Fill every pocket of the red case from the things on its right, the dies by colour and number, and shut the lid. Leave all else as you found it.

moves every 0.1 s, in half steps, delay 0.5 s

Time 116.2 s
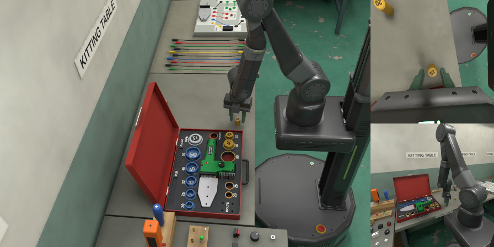C546 R529791531500600500594500467041e538641516

hold
R500500500
hold
hold
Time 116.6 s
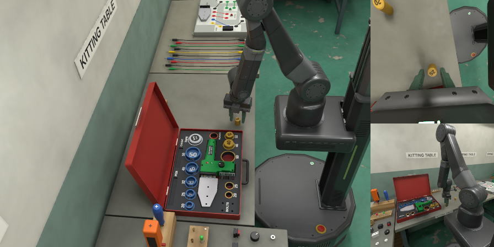C546 R529791531500600500594500467041e538641516

hold
R502496500
R502486500
R502472498500500500490
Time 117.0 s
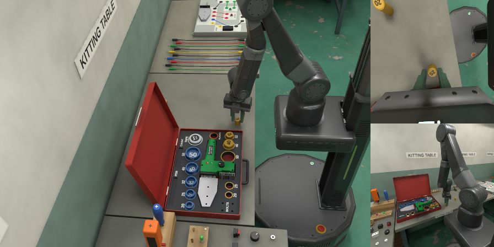C546 R529791532500600500594500467024e538641516

R499450492
R498436480
R494436458
R489446435
R483464415
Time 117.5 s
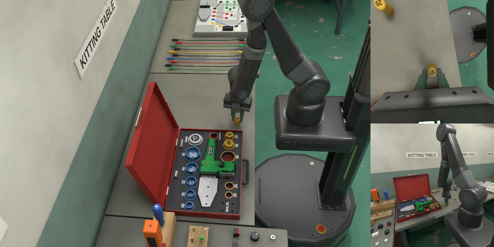C546 R529790531500600500594500467024e540640516

R482480403
R481490399498498500500
R481496397
R479500398
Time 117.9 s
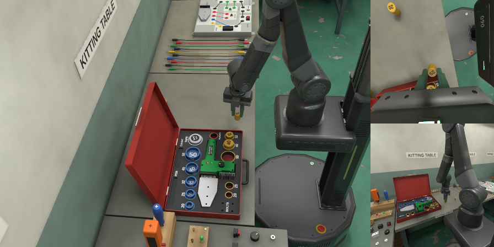C546 R528778527500600500594500467024e557632515

R479502398
R481502397498498500500
R481500397
R481500399
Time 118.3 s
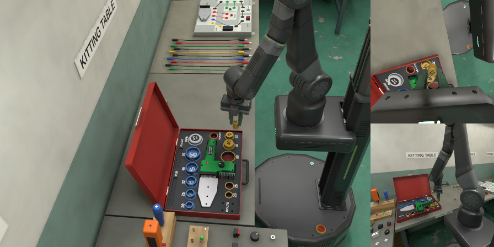C546 R524772507500600501594500467024e565630507

R481502399
R481506399500498500500
R482512403
R483524419
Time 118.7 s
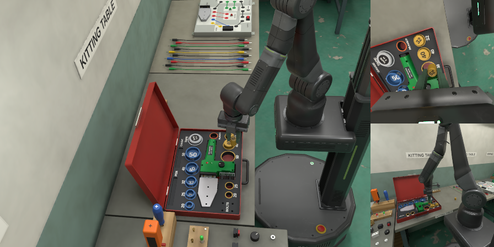C546 R520772485500600500595500468024e563633497

R487532439
R492534465
R499528486498500500500
R502516498
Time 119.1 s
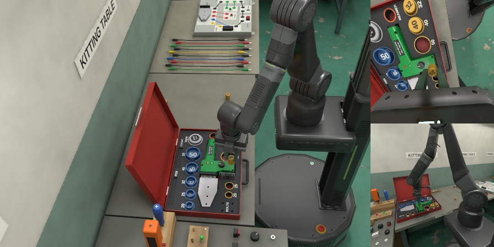C546 R516772462500600501595500469024e561637486

hold
hold
hold
R500500502
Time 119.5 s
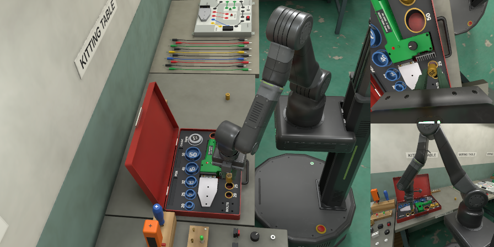C546 R513779448500600501595500469024e557643475

hold
hold
hold
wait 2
R502504502
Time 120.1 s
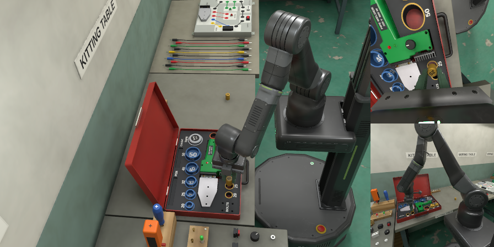C546 R513781448500600500595500469024e556645474

R502510502
R502518500
R500522500
R500522502
R500522502
R502520502
R502514502
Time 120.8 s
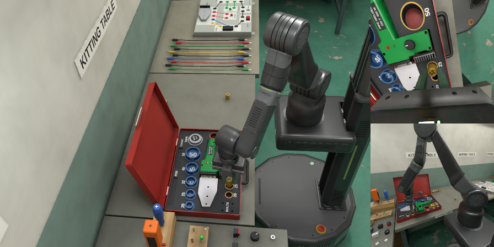C546 R513783448500600500595500469024e555645473

hold
R500502502
hold
hold
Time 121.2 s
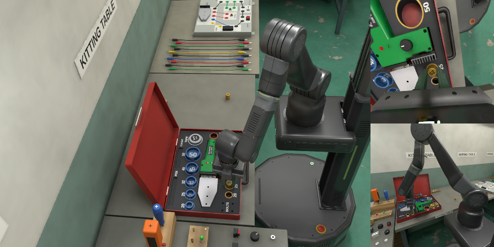C546 R513788448500600500595500469024e553648470

R500498500500500500512
hold
hold
R502500502
R502496502
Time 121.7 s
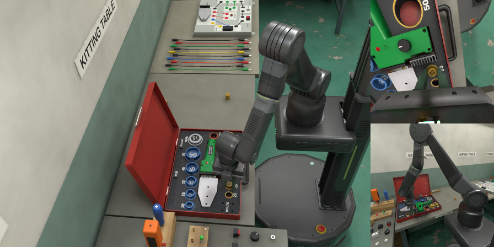C546 R513790448500600500595500469024e551650469

R502484502
R501468506
R502454522
R504448542
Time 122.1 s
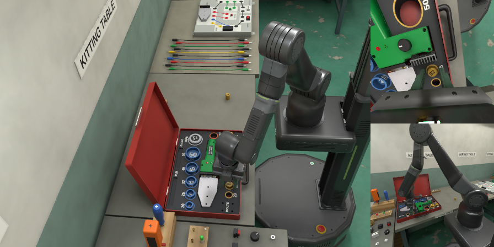C546 R513790447500600500595500469036e551650469

R505456570
R506470596
R508484610
R510494614
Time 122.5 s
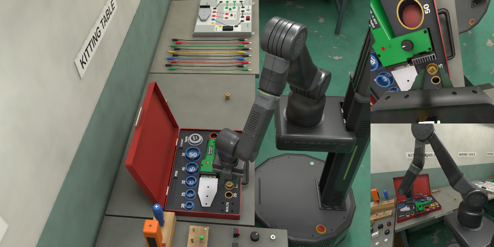C546 R513785448500600500595500469036e553648471

R510498612
R508500612
R508500614500502500500
R508500614
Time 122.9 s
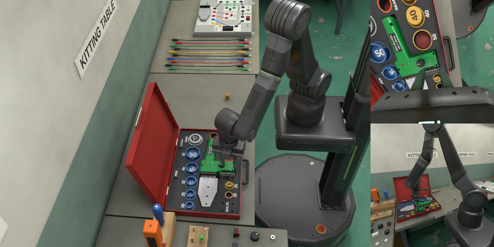C546 R514777465500600500595500469036e557640483

R508500614
R508500614
R508500614
R508500612502502502500
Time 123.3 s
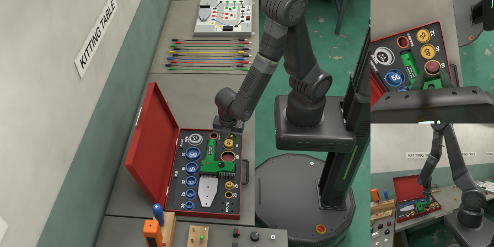C546 R516777489500600499595500469036e557636495

R508500612
R508498614
R508500614
R506500614
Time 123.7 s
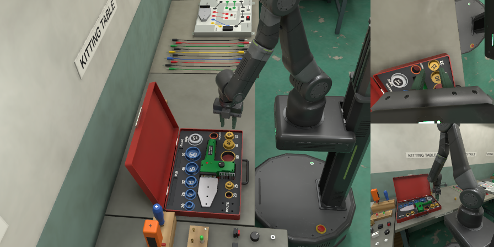C546 R518777514500600499595499468036e555634507

R506502614
R508504612502502500500
R507512602
R505520588
